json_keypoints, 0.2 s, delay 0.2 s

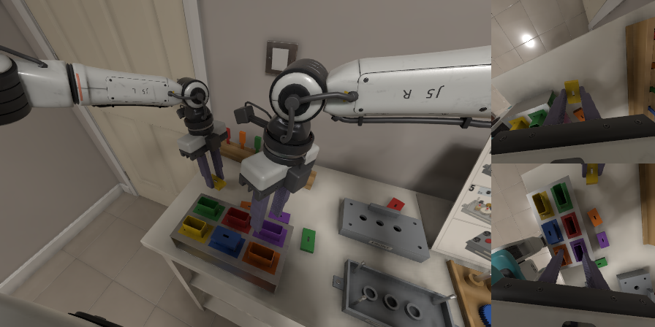R 373 45 147, -7 7 -100, 82 -56 -9, 46. L 509 226 57, -8 -14 -99, 93 -37 -3, 31. Base. Camera 149 24 504, 70 21 -69, 28 -96 0
{"right": {"points": [381.3, 36.8, 266.0, 346.1, 63.6, 149.7, 400.4, 26.6, 143.4]}, "left": {"points": [519.1, 243.0, 175.6, 532.9, 216.6, 56.6, 485.4, 235.2, 57.9]}, "base": [0.0, 0.0, 0.000]}

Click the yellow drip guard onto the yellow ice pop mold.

{"right": {"points": [437.2, -32.2, 236.9, 398.5, -2.1, 122.5, 427.8, -61.0, 116.2]}, "left": {"points": [439.6, 224.3, 242.0, 444.0, 207.9, 121.3, 403.3, 217.1, 125.9]}, "base": [0.2, 0.0, 0.000]}
